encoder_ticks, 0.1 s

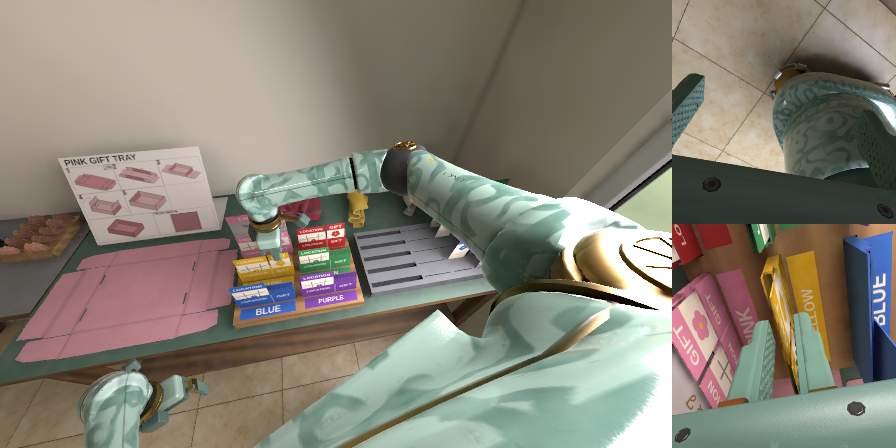R joints 80 22 -94 83 105 -95 24, 492 -92 931, 0 0 -100, -93 37 0, 16. L joints 1 5 -1 95 41 -111 38, 346 264 736, 0 0 -100, 0 -100 0, 110. Torso joints 398. Base. Head -32 48. Camera 114 -42 1434, 57 -35 -74, -53 -85 0
2953,2296,982,2995,3248,969,2316,16,2057,2108,2034,3129,2519,781,2479,110,398,0,0,2048,1684,2594

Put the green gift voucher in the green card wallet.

2978,2344,985,3052,3276,947,2328,16,2057,2107,2034,3130,2518,781,2480,110,398,0,0,2048,1684,2594
